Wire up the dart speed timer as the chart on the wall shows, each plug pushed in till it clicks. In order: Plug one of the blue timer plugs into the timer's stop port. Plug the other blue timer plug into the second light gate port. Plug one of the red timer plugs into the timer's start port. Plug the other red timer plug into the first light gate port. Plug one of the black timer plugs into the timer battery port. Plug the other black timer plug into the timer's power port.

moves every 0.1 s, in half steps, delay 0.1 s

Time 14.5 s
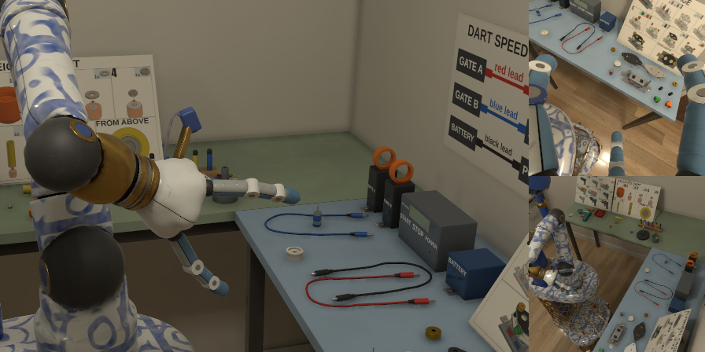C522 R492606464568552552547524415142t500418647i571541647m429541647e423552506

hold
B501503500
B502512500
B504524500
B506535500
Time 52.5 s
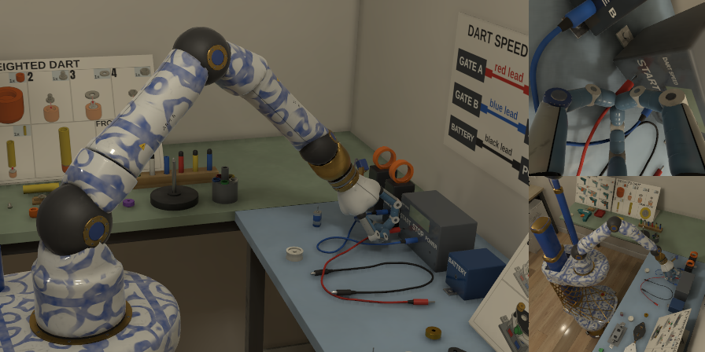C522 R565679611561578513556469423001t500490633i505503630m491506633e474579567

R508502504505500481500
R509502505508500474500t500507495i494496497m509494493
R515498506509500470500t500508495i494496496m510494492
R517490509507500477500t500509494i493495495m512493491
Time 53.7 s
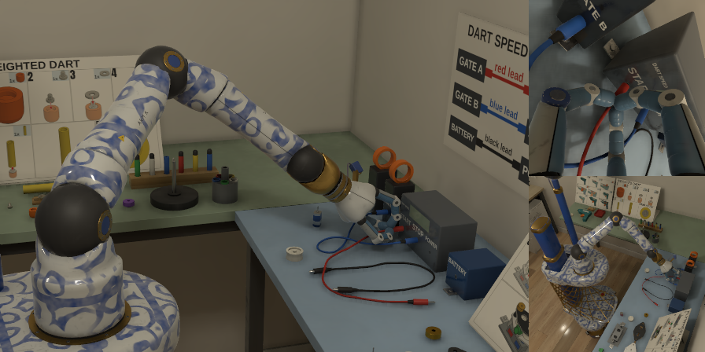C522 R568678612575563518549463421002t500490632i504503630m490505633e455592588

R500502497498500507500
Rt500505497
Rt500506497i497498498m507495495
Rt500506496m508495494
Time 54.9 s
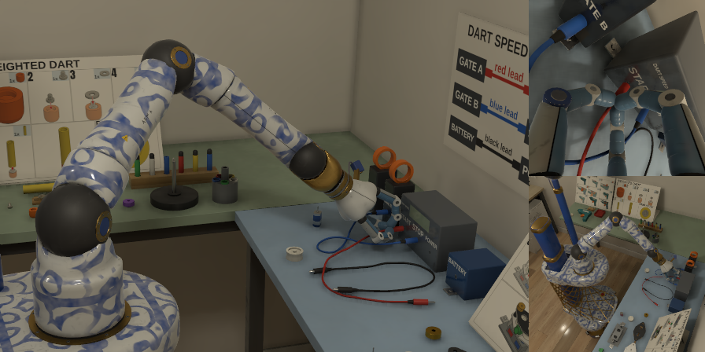C522 R568678612573566517551464422001t500490633i504503630m490506633e459588584

R518500504
R518500504
R518500504
hold
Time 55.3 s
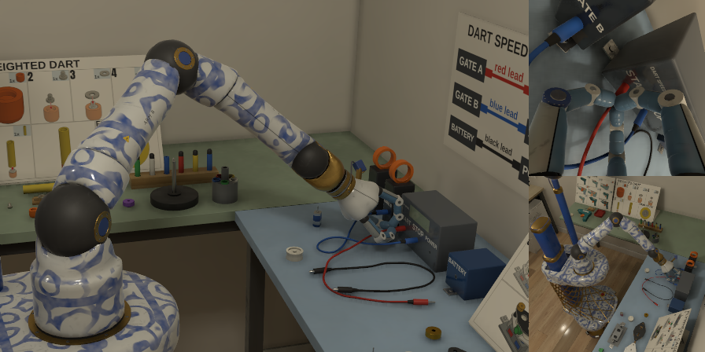C522 R569678613573566517551464422002t500490632i503503629m489506633e461588584

R511500501
R507500499
R502502499
R498502497
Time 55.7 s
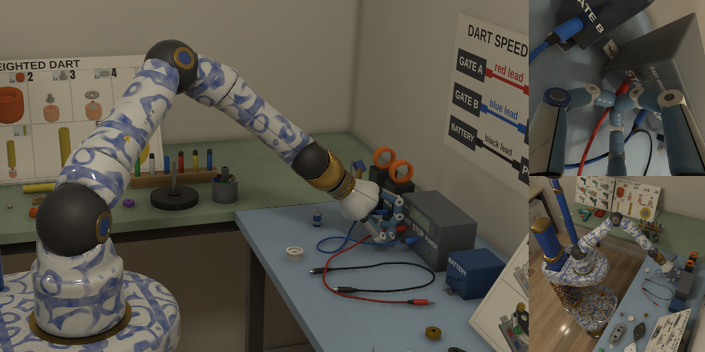C522 R569678612573566517551464422002t500490633i503503630m489506633e460588584

hold
Ri494495494m513492490
Rt500507496i496497497m509494493
hold
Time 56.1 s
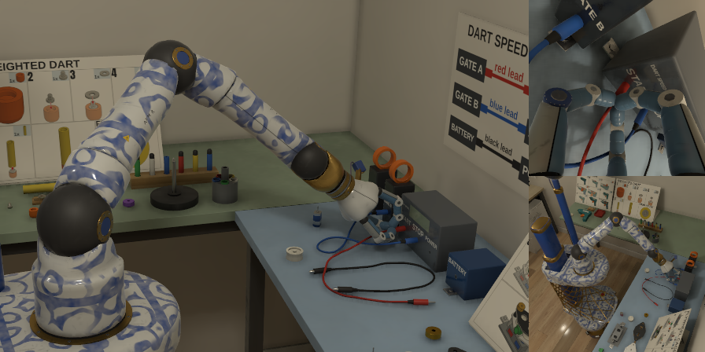C522 R569678612574566517551464422001t500490633i504503630m490506633e459588585

hold
R502500499t500506496i496497497
Rt500502497i500499499m505496495
R499496498t500495499i508503501m498500498
R495492496t500490500i513506502m493503499
R483482491t500490501i512507502m492504500
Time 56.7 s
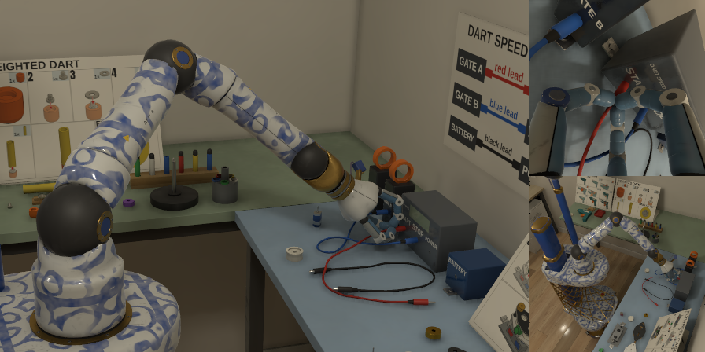C522 R568677612574566517550464422009t500486632i510505631m489507632e459588584

R473476478
R467470452498504504500t500498500i503502501
R466468427497508510500
R471474408497510512500
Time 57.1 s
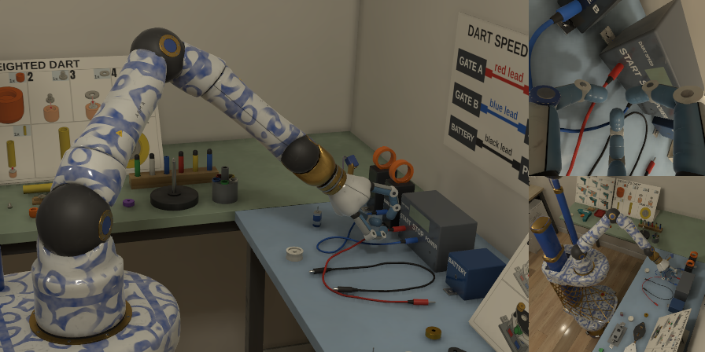C522 R562671603572568515550465421024t500480633i517510632m483510632e454579580

R479486402497512515500
R488498397495512516500
R497502396495514516500
R503508396496514518500
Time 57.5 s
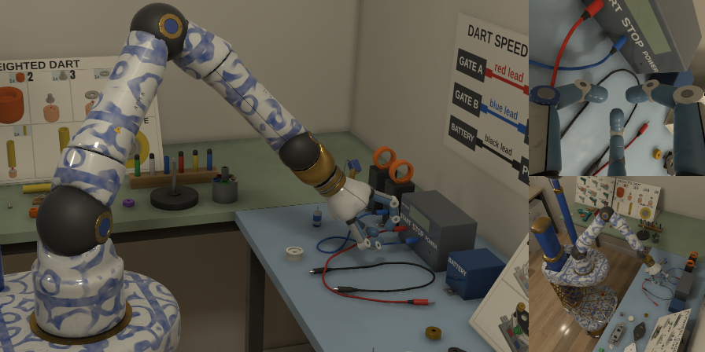C522 R559670582566575508546468417024t500480633i517510633m483510632e459568565

R508512397496514518500
R515518399498512517500
R519522404498510514500
R524522420499508511500
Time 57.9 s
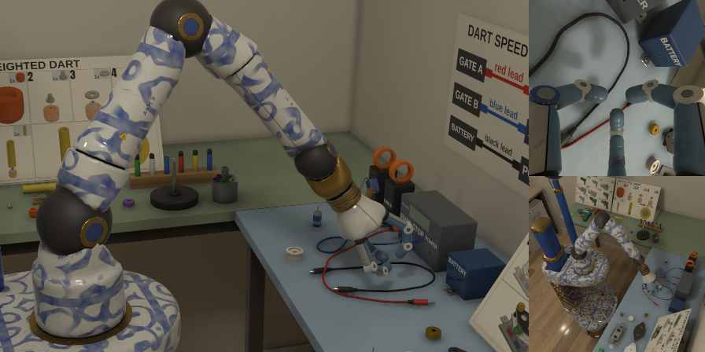C522 R561674561558582501542471414024t500480633i517510633m483510632e470564548

R523520439499506508500
R522516460
R517512476501500502500
R509508488
